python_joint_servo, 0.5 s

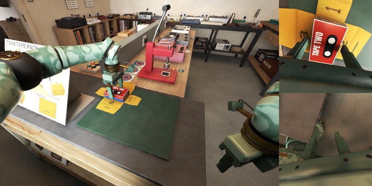R joints 119 54 -102 136 -112 101 24, 368 -196 77, -1 1 -100, 43 -90 -1, 45. L joints 109 25 -105 57 -109 100 -100, 651 225 45, 0 0 -100, -98 18 0, 84. Torso joints 239. Base. Camera 194 16 424, 76 15 -63, 19 -98 0
right.servo_j([2.077, 0.936, -1.780, 2.375, -1.963, 1.763, 0.420])
right.gripper.move(0.045)
left.servo_j([1.897, 0.433, -1.830, 0.998, -1.905, 1.747, -1.752])
left.gripper.move(0.084)
torso.move(0.239)
base.move(0.000, 0.000, 0.000)

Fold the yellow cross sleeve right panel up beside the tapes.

right.servo_j([2.077, 0.937, -1.780, 2.375, -1.963, 1.763, 0.419])
left.servo_j([1.887, 0.408, -1.823, 1.020, -1.911, 1.735, -1.698])
